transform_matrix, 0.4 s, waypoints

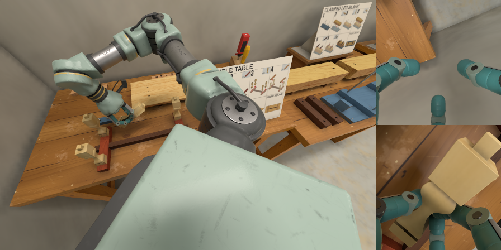R 426 -260 112, -23 -22 -95, -82 58 6, 12, tips 0 -22 145, -4 3 142, -14 6 142. L 510 175 398, 0 0 -100, -76 65 0, 48, tips 0 32 146, 28 -16 147, -28 -16 146. Base. Head -65 56. Camera 57 -65 554, 24 -50 -83, -90 -43 0
right matrix: -0.533 -0.815 -0.225 0.426 -0.787 0.576 -0.220 -0.260 0.309 0.060 -0.949 0.112; gripper: 0.012; thumb: 0.000 -0.022 0.145; index: -0.004 0.003 0.142; middle: -0.014 0.006 0.142
left matrix: -0.647 -0.762 -0.002 0.510 -0.762 0.647 -0.001 0.175 0.002 0.001 -1.000 0.398; gripper: 0.048; thumb: 0.000 0.032 0.146; index: 0.028 -0.016 0.147; middle: -0.028 -0.016 0.146
base: 0.000 0.000 0.000
head: -1.127 0.978

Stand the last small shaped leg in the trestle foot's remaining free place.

right matrix: -0.353 -0.786 -0.507 0.305 -0.632 0.600 -0.491 -0.262 0.690 0.146 -0.709 0.132; gripper: 0.010; thumb: 0.000 0.001 0.133; index: -0.023 -0.014 0.121; middle: 0.008 -0.005 0.127
left matrix: -0.647 -0.763 -0.013 0.510 -0.763 0.647 -0.005 0.175 0.012 0.006 -1.000 0.398; gripper: 0.049; thumb: 0.000 0.033 0.146; middle: -0.028 -0.016 0.147
base: 0.000 0.000 0.001
head: -1.124 0.977
